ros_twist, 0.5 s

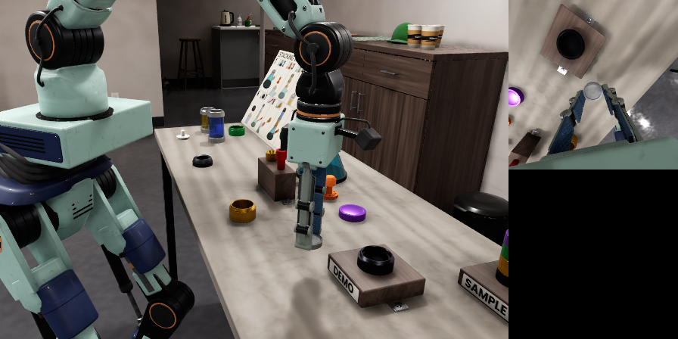R 552 -68 861, -2 -1 -100, -2 -100 1, 41. Base. Camera 702 -670 1192, -35 87 -35, 92 38 1

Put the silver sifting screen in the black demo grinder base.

twist: {linear: {x: 0.181, y: 0.024, z: 0.024}, angular: {x: 0.00, y: 0.00, z: 0.00}}
gripper: {position: 0.033}
cmd_vel: {linear: {x: 0.000, y: 0.000}, angular: {z: 0.000}}
